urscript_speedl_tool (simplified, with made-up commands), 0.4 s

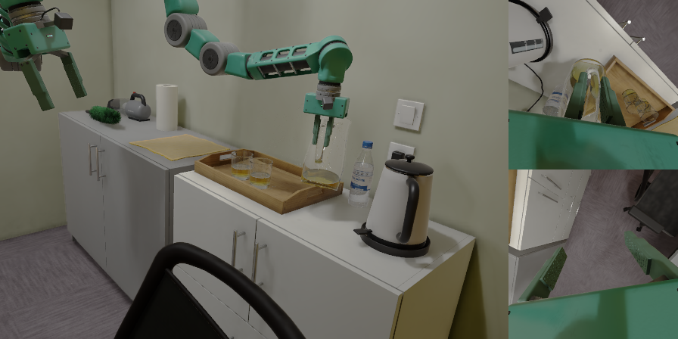R -369 140 795, 33 94 3, -14 8 -99, 104. L 203 269 1059, -2 100 -3, -91 -1 41, 21. Base. Camera 499, 2 31 95, 100 -7 0

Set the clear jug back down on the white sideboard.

right: speedl(in_tool([0.000, 0.000, 0.000, 0.00, 0.00, 0.00]), a=5)
right: rq_move(0)
left: speedl(in_tool([0.030, 0.022, 0.035, 0.00, -0.06, 0.62]), a=5)
left: rq_move(255)
set_base([0.000, 0.000, 0.000])
